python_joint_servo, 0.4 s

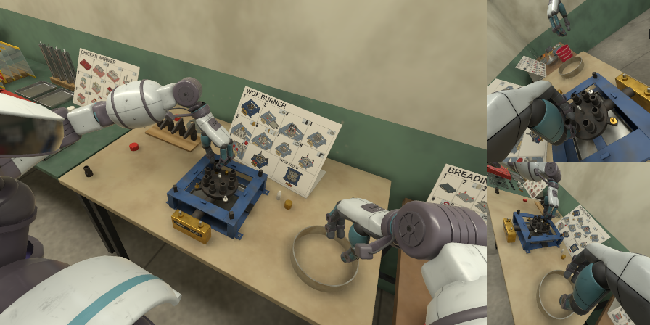R joints 90 104 -54 129 106 -54 -11, 505 -430 240, 0 0 -100, 81 58 0, 36, tips 21 30 153, 33 87 155, 9 86 154. L joints 96 37 -60 103 92 -76 -31, 685 18 140, 0 0 -100, 0 100 0, 10, tips 22 -43 153, 33 -74 154, 9 -72 154. Torso joints 389. Base. Camera 102 -351 768, 67 30 -68, 46 -88 6
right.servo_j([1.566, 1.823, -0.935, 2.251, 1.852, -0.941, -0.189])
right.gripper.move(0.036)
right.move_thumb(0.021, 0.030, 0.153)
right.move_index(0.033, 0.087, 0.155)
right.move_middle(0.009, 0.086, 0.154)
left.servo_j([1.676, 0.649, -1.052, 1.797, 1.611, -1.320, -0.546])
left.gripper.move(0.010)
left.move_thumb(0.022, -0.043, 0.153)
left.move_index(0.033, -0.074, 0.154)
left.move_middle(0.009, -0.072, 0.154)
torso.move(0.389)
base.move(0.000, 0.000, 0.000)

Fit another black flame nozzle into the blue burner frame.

right.gripper.move(0.037)
right.move_thumb(0.021, 0.029, 0.153)
left.servo_j([1.654, 0.653, -1.054, 1.797, 1.604, -1.306, -0.563])
left.gripper.move(0.000)
left.move_thumb(0.022, -0.056, 0.149)
left.move_index(0.032, -0.068, 0.153)
left.move_middle(0.009, -0.066, 0.151)
